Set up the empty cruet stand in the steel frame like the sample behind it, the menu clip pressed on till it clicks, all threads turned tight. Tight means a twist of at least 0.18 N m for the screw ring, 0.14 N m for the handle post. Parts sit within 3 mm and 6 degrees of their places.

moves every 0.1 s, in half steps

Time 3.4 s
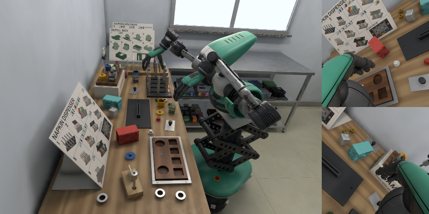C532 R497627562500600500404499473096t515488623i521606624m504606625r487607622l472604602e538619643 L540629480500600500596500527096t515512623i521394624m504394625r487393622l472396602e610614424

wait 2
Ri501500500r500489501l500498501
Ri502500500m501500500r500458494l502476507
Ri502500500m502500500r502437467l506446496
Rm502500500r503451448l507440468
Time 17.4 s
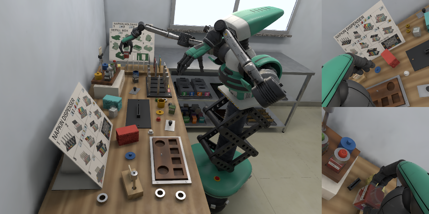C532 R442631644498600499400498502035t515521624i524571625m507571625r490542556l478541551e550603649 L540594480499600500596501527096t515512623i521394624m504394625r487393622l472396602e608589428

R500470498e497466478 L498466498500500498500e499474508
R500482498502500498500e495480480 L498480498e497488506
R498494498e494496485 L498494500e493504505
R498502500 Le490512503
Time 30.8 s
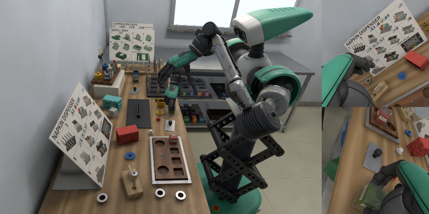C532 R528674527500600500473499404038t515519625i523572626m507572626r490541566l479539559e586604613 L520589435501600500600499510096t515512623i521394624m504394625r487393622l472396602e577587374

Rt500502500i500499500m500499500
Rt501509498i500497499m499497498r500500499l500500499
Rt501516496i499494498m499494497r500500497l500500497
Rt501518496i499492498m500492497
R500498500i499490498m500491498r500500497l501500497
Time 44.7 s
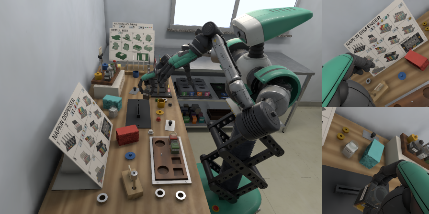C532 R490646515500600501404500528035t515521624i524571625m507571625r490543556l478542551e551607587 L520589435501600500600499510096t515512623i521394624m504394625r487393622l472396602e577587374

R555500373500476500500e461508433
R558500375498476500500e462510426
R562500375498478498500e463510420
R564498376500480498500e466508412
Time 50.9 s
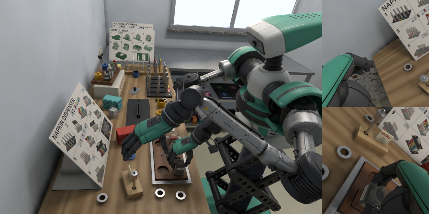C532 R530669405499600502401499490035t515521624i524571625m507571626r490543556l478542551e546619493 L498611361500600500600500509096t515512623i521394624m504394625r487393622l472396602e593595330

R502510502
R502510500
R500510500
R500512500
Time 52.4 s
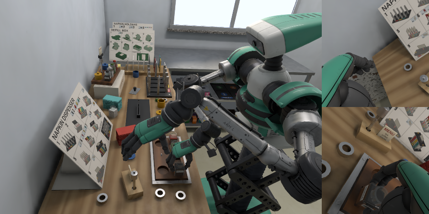C532 R530673405499600501400499491039t514518625i524573625m506573626r490543556l478542551e546621493 L498611361500600500600500509096t515512623i521394624m504394625r487393622l472396602e593595330

Rt500494500i500506500m500508500r500499502l500499501
Rm500506500r500498505l501497503
R502486502t501498500i500504500r500499504l500499504
R502468502t501501500i500501500m500500499r500498506l500499503
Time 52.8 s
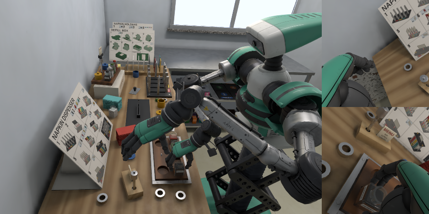C532 R531672406499600501400499491050t515514625i524579625m507579626r490542560l478540554e546620493 L498611361500600500600500509096t515512623i521394624m504394625r487393622l472396602e593595330

R498438502t500497500i500505500m500504499l500501504e488470502
R496414503t500496500r500499504l501499504e486460500
R479418523500504500500l501499504e484464518
R455442553500506498500r500500502e484476547
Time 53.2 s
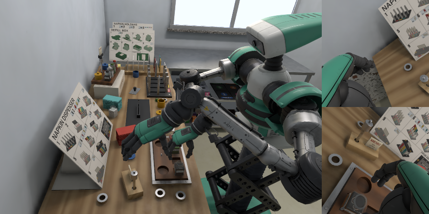C532 R528657409499600501400499493058t515510625i524583625m507583625r490540565l479539559e544614494 L498611360500600500600500509096t515512623i521394624m504394625r487393622l472396602e593595330

R430468580500510498500e486484575
R418484596500512500500e490488588
R413494603500514500500e496490589
R411498605500514500500
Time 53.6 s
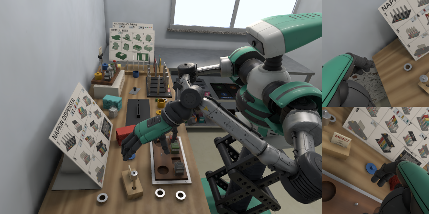C532 R511653428500600501400500501058t515510625i524583625m507583625r490540566l479539560e542611511 L498612361500600500600500509096t515512623i521394624m504394625r487393622l472396602e593595330

R409500603500516500500
R411502603500518500500
R411504605500518500500e513490565
R411504605500518500500e514488557
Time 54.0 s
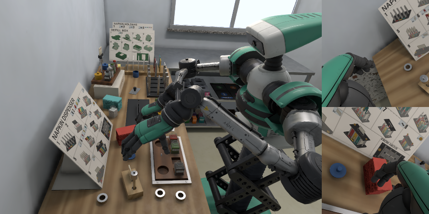C532 R495654447500600500401500512058t515510625i524583625m507583625r490540566l479539560e544610527 L498611361500600500600500509096t515512623i521394624m504394625r487393622l472396602e593595330

R411504605500520502500e513490549
R411504603500520502500e511494539
R411504603500518500500e511494533
R411504603500518500500e509492523
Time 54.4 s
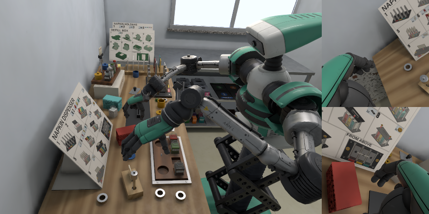C532 R474655471501600500404501526058t515510625i524583625m507583625r490540566l479539560e547608536 L498611361500600500600500509096t515512623i521394624m504394625r487393622l472396602e593595330

R411506603500518502500e506494515
R411506605500516502500e503494510
R411508603500514502500
R411508601500514502500
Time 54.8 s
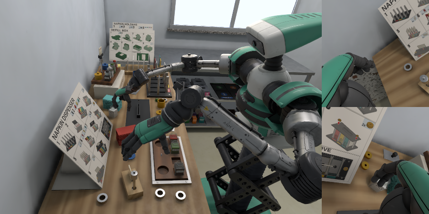C532 R458656490501600500407501536058t515510625i524583625m507583625r490540566l479539560e547607537 L498611361500600500600500509096t515512623i521394624m504394625r487393622l472396602e593595330

R416512596500512502500
R425514587500510502500
R446518562500508502500
R470522532
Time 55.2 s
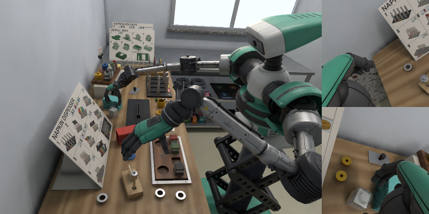C532 R442659509501600499410501543058t515510625i524583625m507583625r490540566l479539560e545607531 L498611361500600500600500509096t515512623i521394624m504394625r487393622l472396602e593595330

R487520512
hold
hold
hold
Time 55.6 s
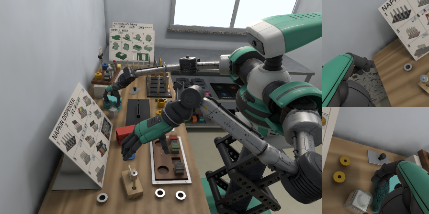C532 R441661510500600499410501543058t515510625i524583625m507583625r490540566l479539560e544608529 L498611361500600500600500509096t515512623i521394624m504394625r487393622l472396602e593595330

R500512498
R500526498500502502500
R500542498
R500550498t500503500i500497500m500497500
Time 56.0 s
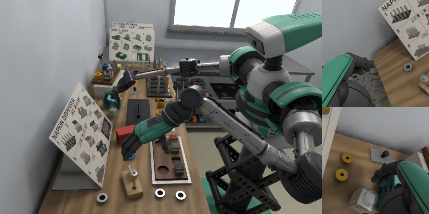C532 R441668509499600499410500544058t515510625i524583625m507583625r490540566l479539560e544610528 L498611361500600500600500509096t515512623i521394624m504394625r487393622l472396602e593595330

R498546498t500505500i500495500m500495500
R500536500i500495500
R500518500t500504500i500495500m500495500
Rt500504500i500495500m500495500
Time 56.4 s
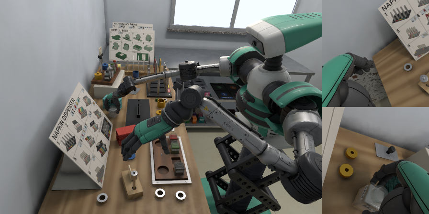C532 R441674509499600499410500544046t515516625i524577625m507577625r490540566l479539560e544613525 L498611361500600500600500509096t515512623i521394624m504394625r487393622l472396602e593595330

Rt500504500i500495500m500495500
Rt500504500i500495500m500495500
Rt500504500i500495500m500495500
Rt500505500i500494500m500495500
Rt500503500i499498500m500499500
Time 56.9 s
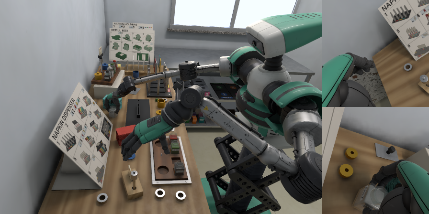C532 R441674509499600500410500544037t515519625i524571626m507571626r490540566l479539560e544613525 L498611361500600500600500509096t515512623i521394624m504394625r487393622l472396602e593595330

Rt501510498i499496499m500497499r500500498l500501498
Rt501517496i499493498m499494498r500500497l501500497
Rt501518496i499492498m499493498r500500497l501500497
R502496500t501518496i499490498m500491497r500500497l501500497
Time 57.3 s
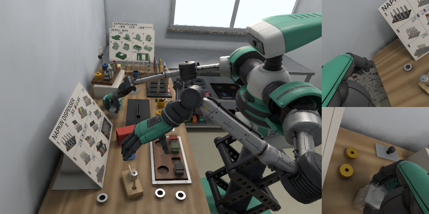C532 R441674509499600500410500544035t515521624i524571626m506571625r490540563l479539557e544613525 L498611361500600500600500509096t515512623i521394624m504394625r487393622l472396602e593595330

R504482497500498500500r500500497
R509464491r500500497l500500498e501480524
R532452467500494500500r500500497l500500498
R561448441500492500500
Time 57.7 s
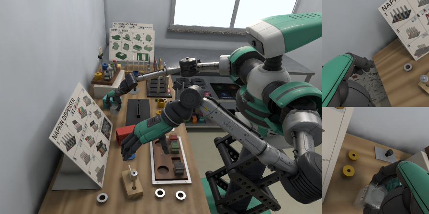C532 R445667505499600500409499542035t515521624i524571626m507571625r490540559l479539554e545610530 L498611361500600500600500509096t515512623i521394624m504394625r487393622l472396602e593595330

R582450422500490500500m499491497r500501497l500501498
R591450413498490500500
R594454408500488498500
R594456406500486498500r500501499l500501499e504488514
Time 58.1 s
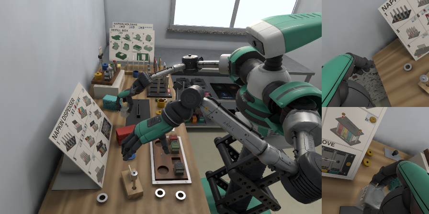C532 R464657487498600500406498534035t515521624i524571626m506571625r490541557l479540552e549609540 L498611361500600500600500509096t515512623i521394624m504394625r487393622l472396602e593595330

R592456407500484498500
R593456409500484498500
R594456406499484496500r499501499l500501499
R594456406500482498500e487490478
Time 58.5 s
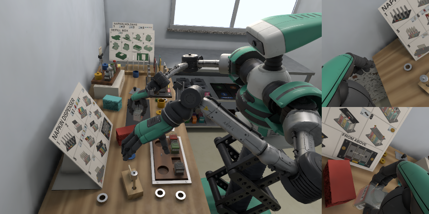C532 R483649468499600500403499524035t515521624i524571626m506571625r490542556l478542551e548607540 L498611361500600500600500509096t515512623i521394624m504394625r487393622l472396602e593595330

R594458406500482498500e484488470
R594460406500482498500e480490460
R596462404500482498500e479492448
R596466404500484498500e480494440
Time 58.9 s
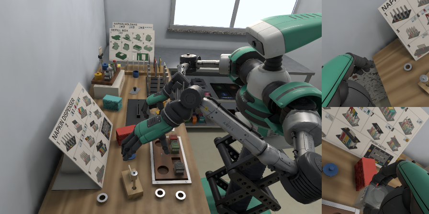C532 R502641449499600500401499511035t515521624i524571626m506571625r490542556l478542551e545605532 L498611361500600500600500509096t515512623i521394624m504394625r487393622l472396602e593595330

R596470404500484498500e480494430
R596480404500484498500e482496424
R596498406500484500500e487504419
R589520413500486500500e491498422
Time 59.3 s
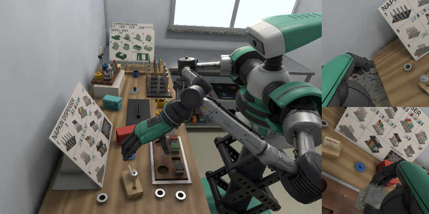C532 R522639430499600500400499500035t515521624i524571626m506571625r490542556l478542551e541605517 L498611361500600500600500509096t515512623i521394624m504394625r487393622l472396602e593595330

R568556434500488498500e496500444
R545588458500490498500e502518467
R521606479500492500500e507538489
R507604493498492500500e508542501 L500498502
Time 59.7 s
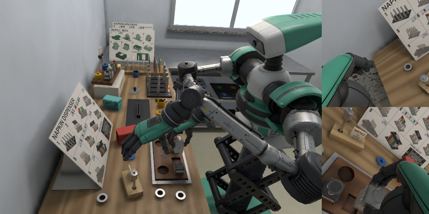C532 R530655422499600501400499494035t515521624i524571626m506571625r490542556l478542551e541608508 L498611361500600500600500509096t515512623i521394624m504394625r487393622l472396602e593595330

R500578500
R500550502
R500522500500498500500
hold
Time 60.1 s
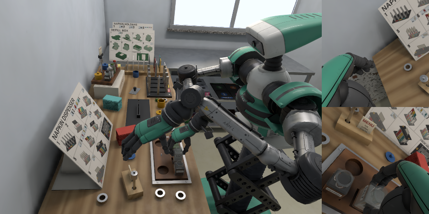C532 R530667422499600500400499491035t515521624i524571626m506571625r490542556l478542551e542613509 L498611361500600500600500509096t515512623i521394624m504394625r487393622l472396602e593595330

hold
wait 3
R498500500
R496504501498502500500
R498508500
